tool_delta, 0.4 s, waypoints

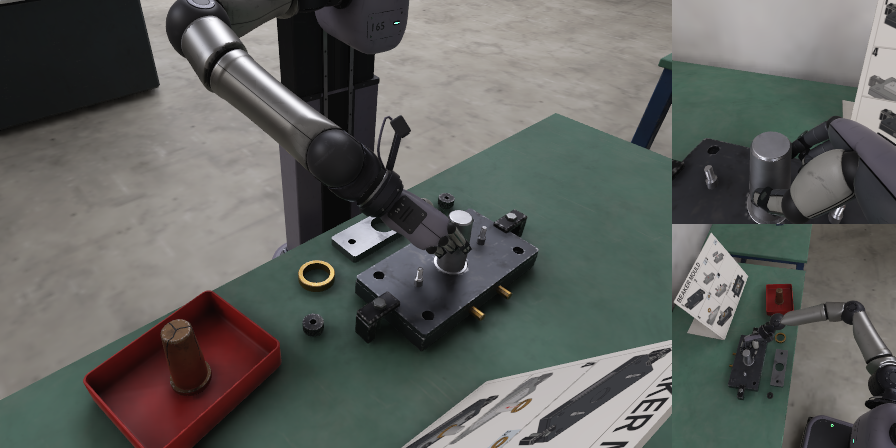R 164 433 495, 60 72 36, 51 0 -86, 20, tips 13 17 104, 12 60 105, 6 38 52, -8 36 47. Base. Camera 515, 0 64 77, 100 -1 0

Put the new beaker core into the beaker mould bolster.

R500499500500500500503t500497500i500502500m500500500r500499500 B500500500
